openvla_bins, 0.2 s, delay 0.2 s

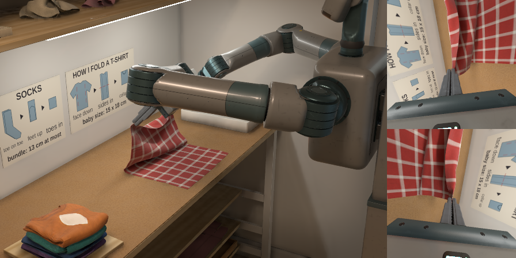R -70 -86 2174, -60 53 60, -62 -78 7, 3. L -193 -28 1913, -60 54 59, 63 78 -7, 1. Base. Camera 892, -1 -93 -37

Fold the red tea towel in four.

128 128 128 128 128 128 0 128 128 128 128 128 128 1 128 128 128
